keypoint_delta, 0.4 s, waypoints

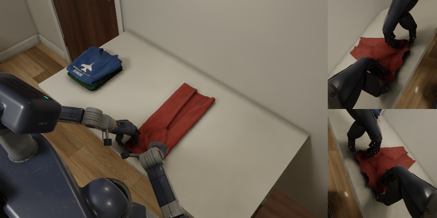R -38 1081 624, 0 100 1, 13 -1 99, 39, tips 15 20 125, 21 73 125, 4 74 125, -12 75 122, -27 77 109. L -151 1080 713, 1 100 0, -93 1 -36, 39, tips 15 -19 124, 21 -74 125, 4 -74 124, -12 -74 121, -28 -76 109. Base. Camera 1897, 0 77 64, 100 0 0

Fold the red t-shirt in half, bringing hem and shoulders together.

R502505502501499508498500487t500506500i500496500m500496501r500494500l500496500 L502505502506498502489500495t500495500i500504500m500505501r500505500l500505500 B500500500
